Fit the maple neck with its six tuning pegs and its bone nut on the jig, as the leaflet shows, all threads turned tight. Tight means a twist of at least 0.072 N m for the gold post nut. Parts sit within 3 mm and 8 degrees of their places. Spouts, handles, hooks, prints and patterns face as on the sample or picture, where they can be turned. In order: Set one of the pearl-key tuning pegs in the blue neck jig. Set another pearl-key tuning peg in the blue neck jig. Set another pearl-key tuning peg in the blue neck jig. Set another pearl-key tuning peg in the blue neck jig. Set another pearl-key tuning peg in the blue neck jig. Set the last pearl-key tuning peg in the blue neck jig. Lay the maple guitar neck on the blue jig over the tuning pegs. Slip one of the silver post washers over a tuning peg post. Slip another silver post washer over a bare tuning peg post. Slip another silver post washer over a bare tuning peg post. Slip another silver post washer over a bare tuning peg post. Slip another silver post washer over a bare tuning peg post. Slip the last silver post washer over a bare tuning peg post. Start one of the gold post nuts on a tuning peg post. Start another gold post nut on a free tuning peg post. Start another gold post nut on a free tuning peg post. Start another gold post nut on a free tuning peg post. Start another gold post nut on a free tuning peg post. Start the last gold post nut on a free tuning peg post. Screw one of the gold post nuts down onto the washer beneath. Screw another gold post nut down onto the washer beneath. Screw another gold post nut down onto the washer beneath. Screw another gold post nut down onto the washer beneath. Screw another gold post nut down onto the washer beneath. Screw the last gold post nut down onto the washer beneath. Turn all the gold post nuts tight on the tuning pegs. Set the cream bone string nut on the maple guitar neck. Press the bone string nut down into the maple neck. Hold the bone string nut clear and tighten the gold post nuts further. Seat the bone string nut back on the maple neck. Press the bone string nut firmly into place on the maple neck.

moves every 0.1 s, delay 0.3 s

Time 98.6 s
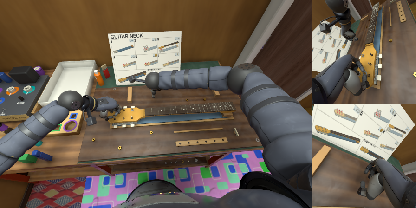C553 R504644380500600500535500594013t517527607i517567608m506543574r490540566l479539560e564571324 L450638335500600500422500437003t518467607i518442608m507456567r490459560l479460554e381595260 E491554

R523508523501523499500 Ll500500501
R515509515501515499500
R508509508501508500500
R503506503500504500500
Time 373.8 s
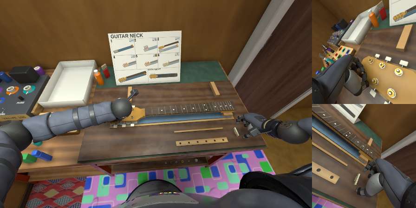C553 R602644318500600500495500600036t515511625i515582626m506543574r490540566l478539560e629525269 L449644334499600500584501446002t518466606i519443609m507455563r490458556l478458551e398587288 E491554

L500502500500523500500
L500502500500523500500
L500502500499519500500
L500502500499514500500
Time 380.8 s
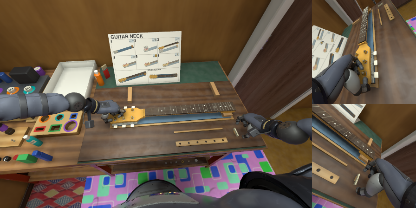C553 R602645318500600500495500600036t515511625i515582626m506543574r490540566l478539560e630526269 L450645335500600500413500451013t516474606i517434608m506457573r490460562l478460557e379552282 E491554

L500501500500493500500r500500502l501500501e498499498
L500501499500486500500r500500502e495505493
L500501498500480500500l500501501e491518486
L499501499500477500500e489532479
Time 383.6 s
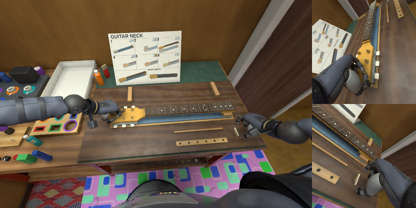C553 R602644318500600500495500600036t515511625i515582626m506543574r490540566l478539560e630526269 L450644335500600500420500440003t521467607i518442609m506456564r490459557l479459552e376557279 E491554

Lt500497499i501503499m500500501
Lt500501500i500499500
Lt500503500i499497500
Lt500504500i499496500
Lt500505500i499493500m500501502r500501502l500501501
Lt497504500m500501505r500501504l500502504
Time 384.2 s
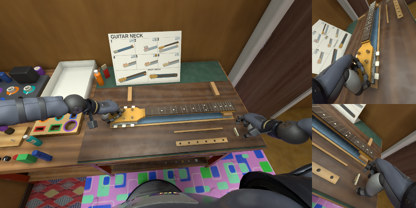C553 R602644318500600500495500600036t515511625i515582626m506543574r490540566l478539560e629526269 L450645335500600500419500441005t521468607i518441608m506455563r490458557l478458551e376557279 E491554

Lt496503500i499495500m500500506l500501504
Lt497500500m500500506r500499505l500501502
Lt498498500m500500506r500500506l501501505
Lt499497499i500502499l501501504
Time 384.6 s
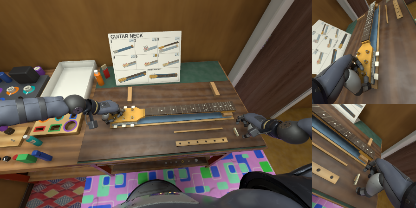C553 R602644318500600500495500600036t515511625i515582626m506543574r490540566l478539560e629526269 L450645335500600500419500441013t518473607i517435608m506456569r490459561l478460555e376557279 E491554

Lt500493497i501507497m500500499r500501500l501500501
Lt501491496i502510496m500500497r500500497l501500497
Lm500500497
Lt500503502i499495503m500500502r500500502l500500502
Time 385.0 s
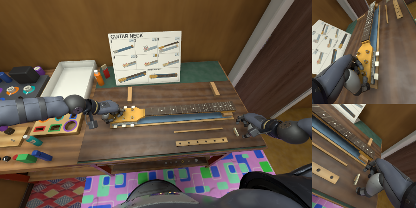C553 R602644318500600500495500600036t515511625i515582626m506543574r490540566l478539560e629526269 L450645335500600500419500441008t517470606i518437607m506456573r490460566l479461559e376557279 E491554

L501498500t500504502i499493503m500500502r500500502l500500502
L501494500500498500500t500504502i499493503m500500502r500500502
L503493500500493500500i500498501m500500502r500500501l500500501
L507496499500485500500t500500499i500501500e497514493
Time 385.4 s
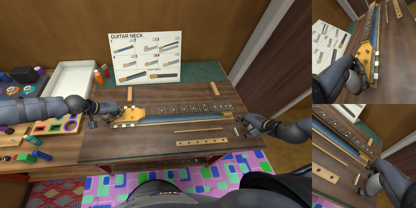C553 R602644318500600500495500600036t515511625i515582626m506543574r490540566l478539560e630526269 L450644335500600500419500441008t518469606i518437607m506456572r490460565l479461558e376557279 E491554

L510499499500476501500t500499499e498529490
L513500500500466501500e503542491
L515500502500459500500e512543499
L515501502501460500500e518535508
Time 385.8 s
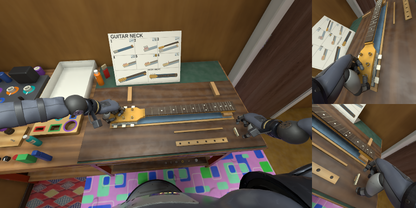C553 R602644318500600500495500600036t515511625i515582626m506543574r490540566l478539560e629526269 L453642335499600500438499421010t518471606i518435608m506457574r490460566l478461559e375562276 E491554

L514502502501465500500e520526513
L510506501501477500500
L505510500500489500500t500499501i500503500
L501509500t500496501i500505500
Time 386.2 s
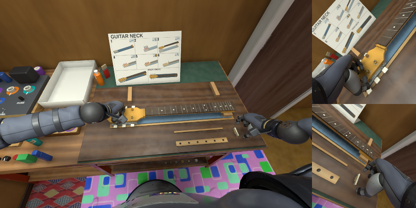C553 R602644318500600500495500600036t515511625i515582626m506543574r490540566l478539560e629526269 L458642335500600500483500401009t518470606i518436608m506457574r490460566l478461559e382577278 E491554

Lt500496500i501505500
Lt500496500i501505500
Lt500502499i501505500
Li500505500
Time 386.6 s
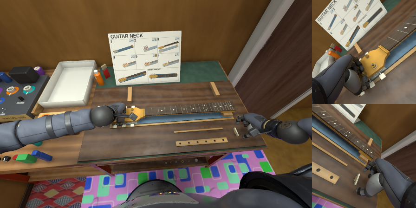C553 R602644318500600500495500600036t515511625i515582626m506543574r490540566l478539560e630526269 L460645336500600500493500400005t518468607i518440608m506457574r490460566l478461559e385581279 E491554

Lt501494496i501506496m500500499r500500499
Lt502484493i503513491m500500497r500500497l501499498
L500502499500501500500t503477488i505519485
L500502499500505500500t503478487i505520484m500500497r500500497l501499497
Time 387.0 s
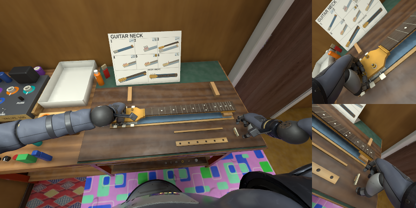C553 R602644318500600500495500600036t515511625i515582626m506543574r490540566l478539560e629526269 L460644336500600500493500400004t518468606i519443608m506457574r490460566l478461559e384580279 E491554

L500502500500511500500t502477486i505522483m500500497r500500497
L500502500500519500500m500500497l500500498
L500502500500526500500m500500497r500500497l500500498
L501502500500529500500e491479500
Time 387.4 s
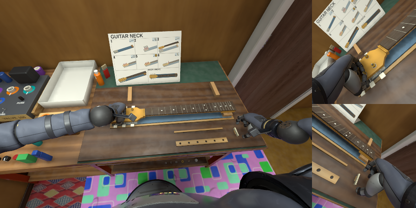C553 R602644318500600500495500600036t515511625i515582626m506543574r490540566l478539560e629526269 L460644336500600500482500402002t519466606i519443608m507456569r490460562l479460556e383579279 E491554

L501502500500530500500m500500497r500499497l500499498
L501503500499530500500
L501503500499530500500m500500497r500499498l500499498
L501503500500526500500
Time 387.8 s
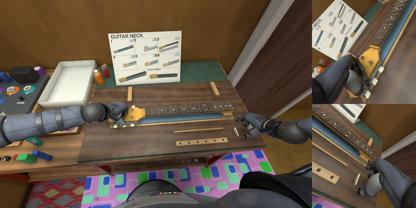C553 R602644318500600500495500600036t515511625i515582626m506543574r490540566l478539560e630526269 L460644336500600500448500415002t520466606i518442609m507456567r490460559l479460554e380572278 E491554

L501503499500519500500
L501503499500511500500m500499499r500499499l500499499
Lt499481488i505521485l500500499
Lt498491496i502510495
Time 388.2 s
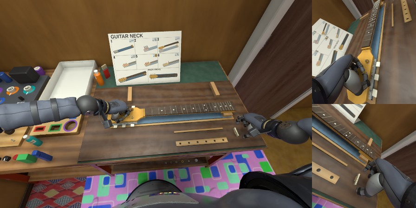C553 R602644318500600500495500600036t515511625i515582626m506543574r490540566l478539560e629526269 L460644336500600501420500440002t522466606i518442609m507456564r490459557l478459552e380563282 E491554

L501502499499501500500t500501500i500499500m500501501r500501501l500501501
Lt500502500i500498500l500500501
Lt500504501i500496500
Lt500504500i499495500
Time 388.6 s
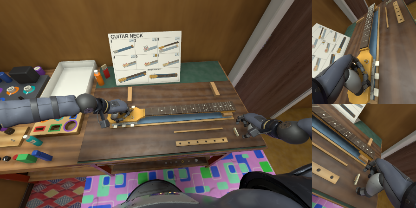C553 R602644318500600500495500600036t515511625i515582626m506543574r490540566l478539560e630526269 L460644336500600500419500442003t522466607i518442609m507456563r490458557l478459551e380562283 E491554

Lt498506502i499493500m500500504r500500502l500500501
Lt497502500i499494499m500500506r500500504l501503503
Lt496499499m500500506r500501503l501501503
Lt497498499m500500506r500500502l501502504
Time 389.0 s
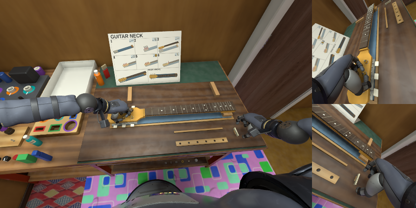C553 R602644318500600500495500600036t515511625i515582626m506543574r490540566l478539560e629526269 L460644336500600500418500442010t522471607i518437608m507457565r490459558l478458552e380562283 E491554

Li500501500r500500502
Li500502500r500500502l501501503
Lr500500502
Lr500500502l500500502
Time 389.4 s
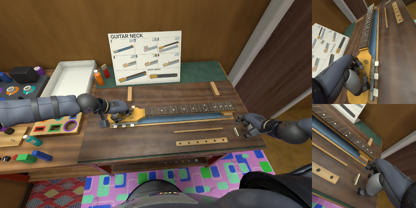C553 R602644318500600500495500600036t515511625i515582626m506543574r490540566l478539560e629526269 L460645336500600500418500442010t518471606i517434608m507457573r490459562l479461557e381562283 E491554

Li500501500m500500501r500500502
L500501500500495500500r500500502
L499501499500488500500
L499501499500479500500
L499501499500471500500
L499501500500472500500
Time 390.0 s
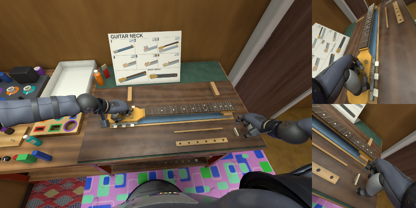C553 R602644318500600500495500600036t515511625i515582626m506543574r490540566l478539560e629526269 L460645336500600500421500438009t517470606i518436608m507457574r491460565l479461559e380564282 E491554

L499501501501478500500t500498500i500502500
L500501501501487500500t500495500i501505500
hold
Li501505500
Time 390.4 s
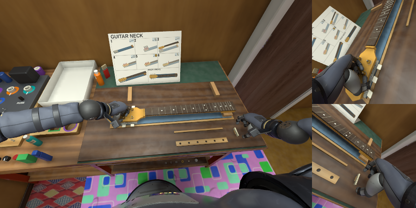C553 R602644318500600500495500600036t515511625i515582626m506543574r490540566l478539560e630526269 L460645336500600500449500414009t517470606i518436608m507457574r491460566l479461559e380573278 E491554

Lt500502500i500505500
Li500505500
Lt501495497i501506497m500500499
Lt502485492i503513491m500500497r499500497l501499498
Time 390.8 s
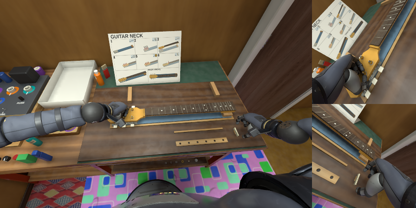C553 R602644318500600500495500600036t515511625i515582626m506543574r490540566l478539560e629526269 L460645336500600500456500410003t517467607i519441608m507457574r491460566l479461559e380574278 E491554

L500502499500501500500t503477486i505519485
L500502500500505500500i505520484m500500497r500500497l501500497e499493503
L500502500500510500500t503476485i505522483m500500497r500500497l501500498
L501502500500517500500t503477486i505522484m500500497l500500498
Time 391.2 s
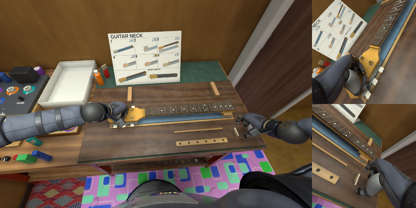C553 R602644318500600500495500600036t515511625i515582626m506543574r490540566l478539560e629526269 L460644336500600500456500410003t517468607i518443608m507457572r490459564l479461558e380574278 E491554

L501503500499524500500m500500497r500500497l500500498
L502503499499527500500t501476485i505522483m500500497l500500498
L502503499500527500500t500476484m500500497r500499497l500499498
L502503499500523500500m500500497l500499498
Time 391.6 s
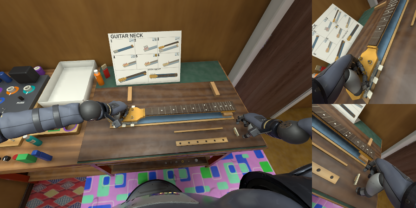C553 R602644318500600500495500600036t515511625i515582626m506543574r490540566l478539560e629525269 L460644336500600500440500420003t519467607i518442609m507457569r490460561l479461555e379567280 E491554

L502503498500518500500e506483511
L502502498500511500500m500499498r500499498l500499498
hold
hold
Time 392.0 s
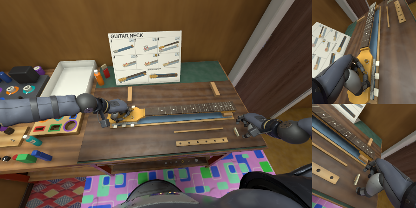C553 R602644318500600500495500600036t515511625i515582626m506543574r490540566l478539560e629525269 L460644336500600500416500445003t521467607i518442609m507457565r490459558l478460553e382558285 E491554

Lt499479487i504520486m500499499r500499499l500499500
Lt499491495i502509495r500499500
Lt500501500i500499500m500501500r500500501l500501500
Lt500502500i499498500m500501501l500501500
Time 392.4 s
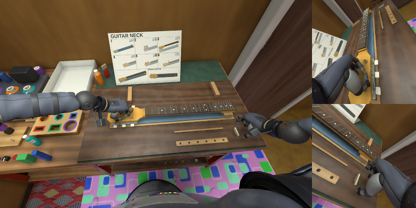C553 R602644318500600500495500600036t515511625i515582626m506543574r490540566l478539560e629525269 L460644336500600500413500451004t520467607i518442609m507455563r490458556l478458551e382557285 E491554

Lt500503500i499497500r500501500
L500502499t500505501i499496500
Lt499504500i499493500m500501504r500502502l500500502
Lt498503500i499493500m500500506r500501504l501501503
Lt497501499m500501507l501502504
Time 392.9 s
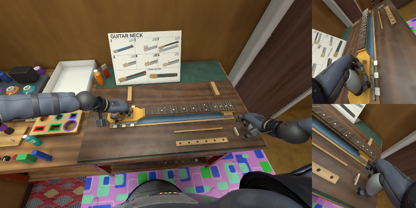C553 R602644318500600500495500600036t515511625i515582626m506543574r490540566l478539560e629525269 L460644336500600500413500451008t520470607i518440608m507456564r490458557l478459551e382558285 E491554

Li500497499m499500506r500500506l501501505
Lt499498499i500500499m499500505r500500506l501501505
L500496501500499500500t500495498i501505498m500499501r500500503l500500503
L501489500500497500500t501490497i502510497m500500498r499499498l500499499
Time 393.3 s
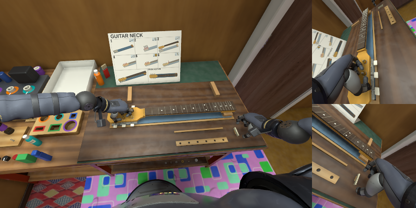C553 R602644318500600500495500600036t515511625i515582626m506543574r490540566l478539560e629525269 L460644336500600500413500451013t518473606i517433607m506457572r491460563l479461557e382558285 E491554

L504490500500490500500t500500501i500500501m500500501r500500501l500500501e496502495
L508495500500481500500t500499500i500500501m500500501r500500501e496517492
L510499499500475500500t500504502i499496502m500500502r500500502l500500502e498530490
L513500500500467500500t500502501r500500501e504546489
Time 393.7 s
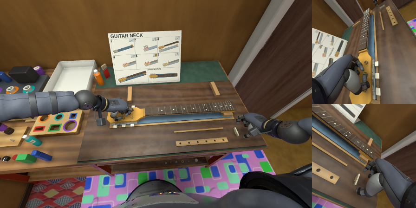C553 R602644318500600500495500600036t515511625i515582626m506543574r490540566l478539560e629525269 L461641336500600500416500445003t518466605i519440606m506457572r490459564l478461558e381557284 E491554

L515501502500457500500e514551495
L515501503501456500500
L514502502502461500500
L510508501501474500500
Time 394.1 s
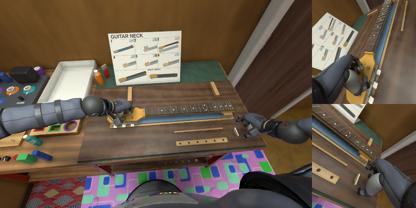C553 R602644318500600500495500600036t515511625i515582626m506543574r490540566l478539560e630526269 L466641336500600499451499413009t518470607i518436608m506457574r490459566l478461560e383575281 E491554

L505513500500488500500t500498499i500501500
L501512500t500495499i501505500
Lt500495500
Lt499501500i500505500
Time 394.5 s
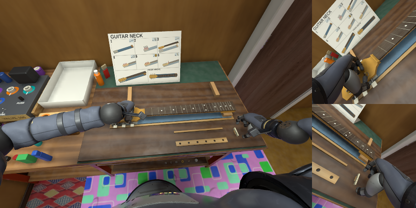C553 R602644318500600500495500600036t515511625i515582626m506543574r490540566l478539560e629526269 L470644336501600500490500401008t518469606i518436608m506457574r490460566l478461560e391585283 E491554

Lt500502500i500505500
Li500505500
L500502500i500501500
Lt501490496i502508495m500500498r500500498l501500498
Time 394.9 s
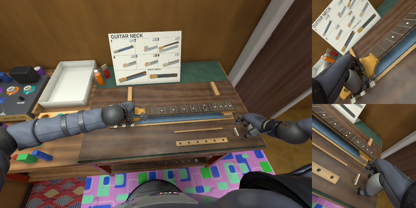C553 R602644318500600500495500600036t515511625i515582626m506543574r490540566l478539560e629526269 L470644336500600500489500401004t517468606i518442608m506457574r490460566l478461560e392586283 E491554

Lt502481490i503515489m500500497r500500497
L500501499500504500500t503477486i505520484m500500497l501500497
L500502500500508500500m500500497r500500497
L500502500500514500500t503476485i504523483m500500497r500500497l501500498
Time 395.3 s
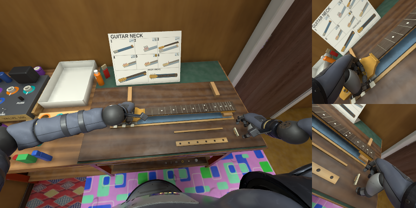C553 R602644318500600500495500600036t515511625i515582626m506543574r490540566l478539560e630526269 L470645336500600500489500401003t517468607i519443608m506457572r490460564l479461558e392586283 E491554

L500502501500519500500m500500497r500500497l500500498e490485500
L500502501500522500500m500500497r500500497l500500498
L500502501500522500500
L500502501500523500500m500500497r500499497l500499498
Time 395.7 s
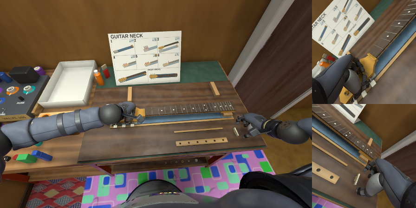C553 R602644318500600500495500600036t515511625i515582626m506543574r490540566l478539560e629526269 L470644336500600500470500405003t517467607i519442609m506457568r490460561l479461555e389582283 E491554

L500502501500523500500
L500503500500523500500
L500503500500523500500i505523482m500499498r499499499l500499498
L500503501500519500500
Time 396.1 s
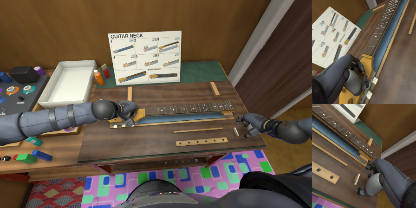C553 R602644318500600500495500600036t515511625i515582626m506543574r490540566l478539560e629526269 L471644337500600500441500419003t517467607i519442609m506457565r491459558l479460553e386575283 E491554

L500502501500515500500
L500502501500509500500m500499499r500499499l500499499
hold
hold
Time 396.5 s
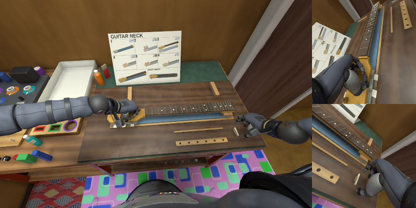C553 R602644318500600500495500600036t515511625i515582626m506543574r490540566l478539560e629526269 L471644337500600500421500439003t518467607i518442609m506456563r490458557l478459551e385569286 E491554

L500503501500504500500e502494504
L500503501499507500500
L500503501499508500500
L500503501500508500500
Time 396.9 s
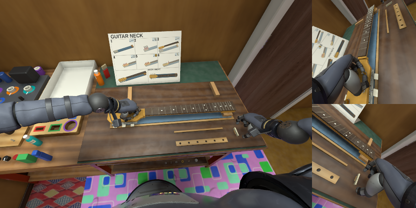C553 R602644318500600500495500600036t515511625i515582626m506543574r490540566l478539560e629526269 L471644337500600500418500443004t518467607i518442609m506455562r490457556l478458551e386567287 E491554

hold
L500503501500502500500t502481489i504518488
Lt500493497i501507497
Lt500501500i500499500
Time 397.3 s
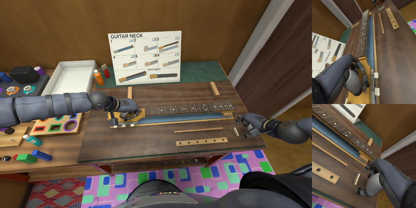C553 R602644318500600500495500600036t515511625i515582626m506543574r490540566l478539560e629526269 L471644337500600500413500451004t518467607i518442609m506455562r490457556l478458551e387565289 E491554

Lt500502500i500498500
Lt500504500i500496500
Lt500505501i499494500
Lt499505500i499492500m500501505r500500503l500502504
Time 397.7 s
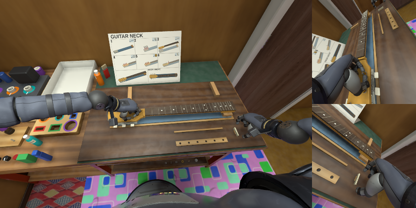C553 R602644318500600500495500600036t515511625i515582626m506543574r490540566l478539560e629526269 L471644337500600500412500452005t518468607i518442608m506455562r490457556l478458551e387565289 E491554

Li499493500m500502507r500501504l500501503
Lt499502499m500501508r500502507l501502506
L500501500t500498499i500499500m500500508r500502508l501502506
L500500500t500495498i501504499m500500504r500501505
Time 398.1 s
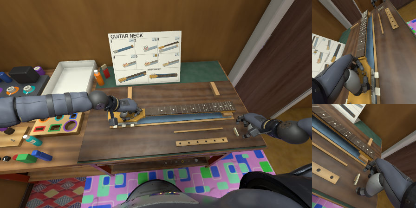C553 R602644318500600500495500600036t515511625i515582626m506543574r490540566l478539560e629526269 L471645337500600500412500452013t518473607i518435608m506456567r490458559l478459553e387565289 E491554

L500496500500499500500t500490497i501509497m500500499r500500499l501500500
L500492499500495500500t501487495i502513494m500500497l501500497
L500494499500485500500i502510496m500500497r500500497
L501497499500473500500t500505502i499493503m500500502r500500502l500500502e496523488
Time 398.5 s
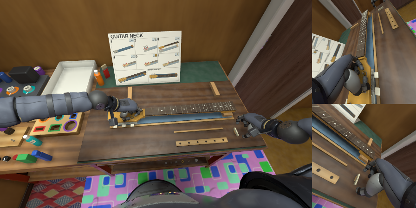C553 R602644318500600500495500600036t515511625i515582626m506543574r490540566l478539560e629526269 L471644337500600500413500451006t517469605i518438606m506457573r490460565l479461559e387565288 E491554

L501500499500463500500i498490505m500500502r500500502l500500502
L500500500501455500500t500508503m500500502r500500502
L500500500501452500500t500503501i499497501m500500502r500500502l500500501
L500500500501450500500
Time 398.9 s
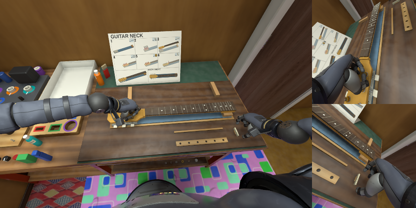C553 R602644318500600500495500600036t515511625i515582626m506543574r490540566l478539560e629526269 L471642336500600499435499424006t518468605i518438607m506457572r490460564l479461558e385572284 E491554

L500501500501450501500t500499500i500501500l500500501e531529511
L500501499500450501500
L500501499500450501500e540519518
L500501498500451501500
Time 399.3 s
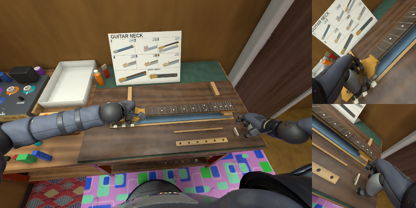C553 R602644318500600500495500600036t515511625i515582626m506543574r490540566l478539560e629526269 L471642336500600500510500401010t518471607i517435608m506457574r490460566l479461559e394586285 E491554

L500501499500453501500
L501502498499456501500e536504516
L501502498499461501500e526473530
L499501500500465501500e519460533
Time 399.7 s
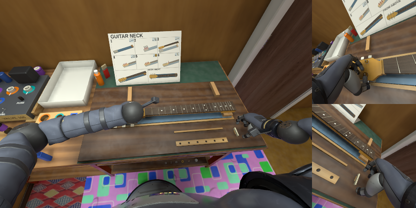C553 R602644318500600500495500600036t515511625i515582626m506543574r490540566l478539560e629525269 L470642335501600500573499431009t518470607i518436608m506457574r490460566l479461559e411595290 E491554

L498504500500472501500e515471522
L499508500500484501500e510490509
L499509499t500496500i501505500
hold
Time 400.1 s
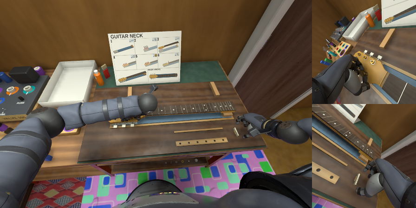C553 R602644318500600500495500600036t515511625i515582626m506543574r490540566l478539560e629526269 L470642335500600500595500468009t518470607i518436608m506457574r490460566l479461559e420584300 E491554

L500502500t500496500i501506500
Lt500501500i500505500
Lt500502500i500506500
Lt501497497i501505497r500500499
